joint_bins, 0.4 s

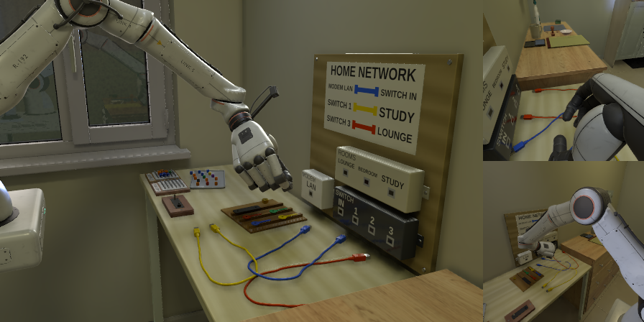R joints -8 39 88 -77 77 148, 742 -106 146, 52 -26 -82, -48 -88 -2, 16, tips 24 38 156, 25 90 156, 9 61 104, -14 57 93, -30 55 84. Torso joints 529. Base. Camera 262 -917 462, 38 89 -26, 92 -40 0

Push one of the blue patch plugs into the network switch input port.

145 152 118 123 71 111 25 128 130 128 127 128 128 128 129 127 127 128 128 128 128 128 128 128 128 128
